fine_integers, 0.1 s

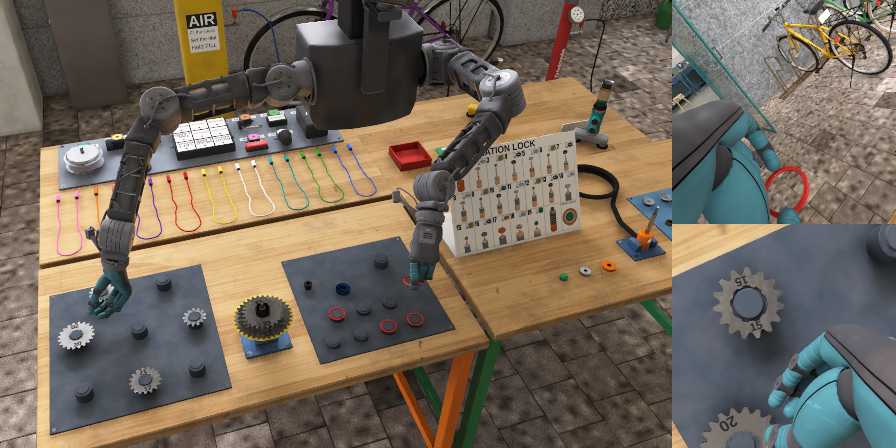R 373 -827 65, 41 -71 -58, -29 50 -82, 14, tips 15 32 124, 24 61 125, 6 61 125, -10 40 66. L 681 -113 248, 15 -13 -98, -88 43 -19, 23, tips 16 -20 107, 17 -72 108, 6 -45 62, -10 -43 56. Base. Camera 1593 -619 1303, -72 25 -65, 32 95 2
37307,-82658,6538,-6746,25029,-12971,1381,1503,3245,12403,2382,6125,12511,591,6127,12549,-994,4013,6624,68131,-11271,24763,-16263,26031,-3001,2324,1600,-2037,10681,1653,-7209,10808,631,-4514,6236,-995,-4294,5563,0,0,0

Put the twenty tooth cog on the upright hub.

37746,-83496,4734,-6820,25090,-12989,1410,1524,3186,12409,2363,6145,12496,589,6120,12551,-992,4014,6634,68142,-11244,24742,-16263,26030,-3000,809,1632,-2645,10479,1761,-6448,10548,633,-4516,6228,-997,-4297,5555,1,1,0
